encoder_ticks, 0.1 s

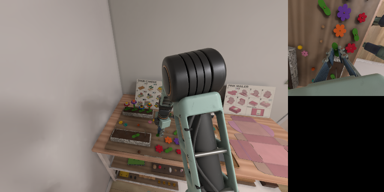R joints -37 29 -22 118 18 36 60, 432 140 98, 0 1 -100, -84 -54 -1, 17. Torso joints 387. Base. Camera 5 155 720, 79 19 -58, 23 -97 0
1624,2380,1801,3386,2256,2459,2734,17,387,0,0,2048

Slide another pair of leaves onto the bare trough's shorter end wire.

1568,2323,1773,3360,2205,2539,2804,13,387,0,0,2048
